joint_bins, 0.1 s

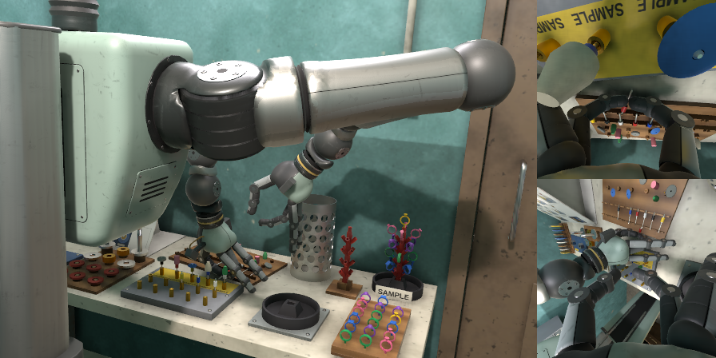R joints 114 61 -124 123 -37 22 -118, 451 -129 181, 0 65 -76, 9 -76 -64, 16, tips 0 -17 145, 23 103 129, 0 16 147, -23 103 129. L joints 91 8 -116 103 -58 -20 79, 478 -36 5, 26 -12 -96, 24 97 -6, 0, tips 0 12 127, 23 -102 129, 0 -6 131, -23 -102 129. Torso joints 723. Base. Camera -531 -540 500, 91 36 -22, 38 -92 5

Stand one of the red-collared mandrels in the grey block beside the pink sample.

128 128 128 128 128 128 128 33 128 128 128 128 128 128 128 128 128 128 128 128 128 128 128 128 128 128 128 0 128 128 128 128 128 128 128 128 128 128 128 128 128 128 128 128
